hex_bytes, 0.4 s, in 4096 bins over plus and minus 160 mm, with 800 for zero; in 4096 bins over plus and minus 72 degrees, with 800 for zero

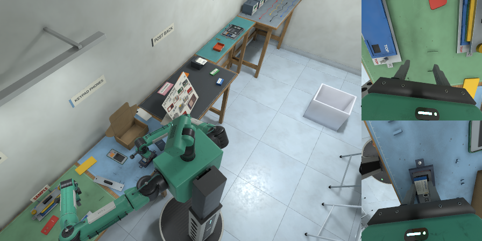R -298 1574 855, 1 100 0, -81 1 59, 34. L -709 1527 531, -9 99 -6, -58 0 81, 63. Base. Camera 1622, -2 79 61, 100 2 0

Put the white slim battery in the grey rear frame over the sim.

8028057FF800800800B67D3C7E89268227A66626C4800800800
